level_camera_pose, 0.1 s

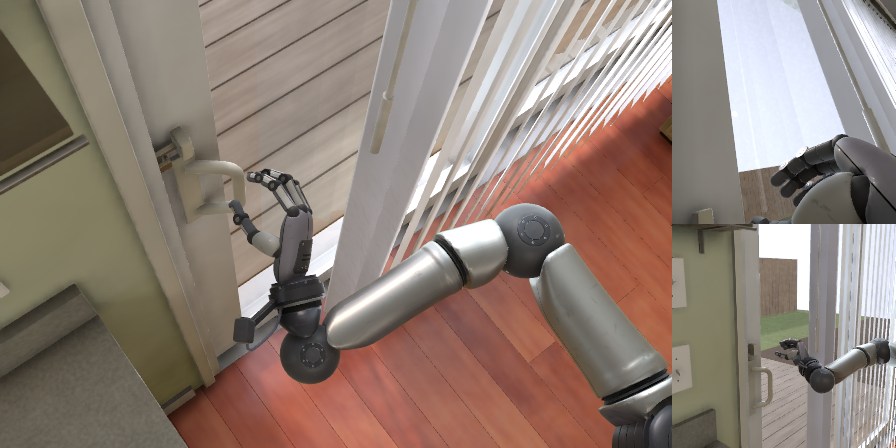R -42 819 379, -71 9 70, 53 -59 61, 28, tips 13 19 104, 17 60 105, 4 60 105, -10 61 102. Camera 1985, 7 92 39, 100 -8 0
R490705345429509570553441561028t500500500i500500500m500500500r500500500

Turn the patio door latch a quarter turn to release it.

R482706349430503572569476568026t500504500i500498500m500499500
